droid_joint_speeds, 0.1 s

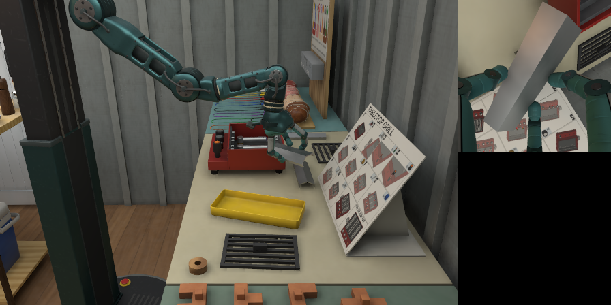R joints -4 45 59 -9 -109 -44, 653 66 140, 38 33 -86, 59 64 50, 56, tips 0 -48 153, 25 15 150, -28 16 151. Torso joints 792. Base. Camera 718 -1116 627, -20 90 -39, 98 21 -3

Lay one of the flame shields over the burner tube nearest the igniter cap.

[-0.09, 0.15, -0.14, 0.53, -0.02, 1.34, 0.72, 0.000, 0.000, 0.000, -0.034, 0.017, -0.006, 0.030, 0.015, -0.005, 0.000, 0.000, 0.000, 0.00]
